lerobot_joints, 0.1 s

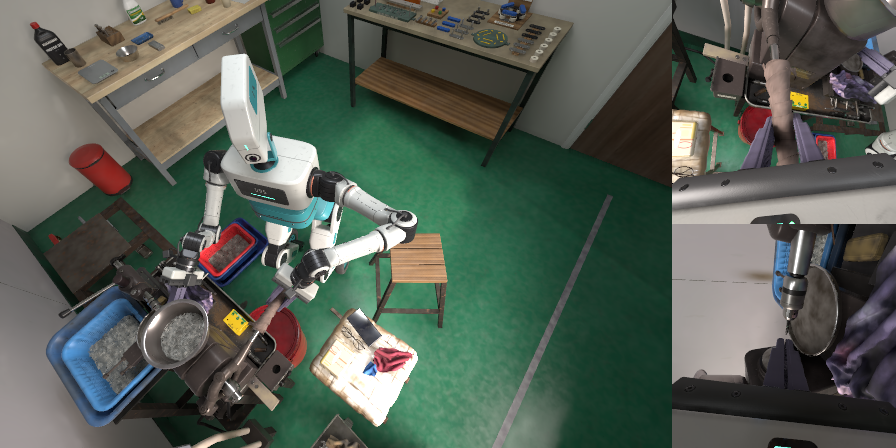R joints 42 6 -27 113 -7 -89 126, 638 -129 221, 91 -2 -41, -40 15 -90, 2. L joints 112 68 -94 113 -70 62 42, 491 189 228, 38 -52 -77, -17 -85 50, 30. Torso joints 200. Base. Camera 673 532 1175, -47 -22 -85, -32 95 -7
{"right_j1.pos": 42.1, "right_j2.pos": 5.6, "right_j3.pos": -26.9, "right_j4.pos": 112.6, "right_j5.pos": -6.9, "right_j6.pos": -89.3, "right_j7.pos": 125.7, "right_grip.pos": 1, "left_j1.pos": 112.0, "left_j2.pos": 67.7, "left_j3.pos": -94.3, "left_j4.pos": 112.8, "left_j5.pos": -70.5, "left_j6.pos": 61.9, "left_j7.pos": 42.0, "left_grip.pos": 24, "t1.pos": 199.8, "forward.pos": 0.0, "left.pos": 0.0, "turn_left.pos": 0.0}

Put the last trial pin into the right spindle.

{"right_j1.pos": 42.1, "right_j2.pos": 5.6, "right_j3.pos": -27.0, "right_j4.pos": 112.5, "right_j5.pos": -6.7, "right_j6.pos": -89.0, "right_j7.pos": 125.7, "right_grip.pos": 0, "left_j1.pos": 111.8, "left_j2.pos": 67.7, "left_j3.pos": -94.2, "left_j4.pos": 112.3, "left_j5.pos": -69.9, "left_j6.pos": 62.1, "left_j7.pos": 41.5, "left_grip.pos": 16, "t1.pos": 199.8, "forward.pos": 0.2, "left.pos": -0.1, "turn_left.pos": 0.0}
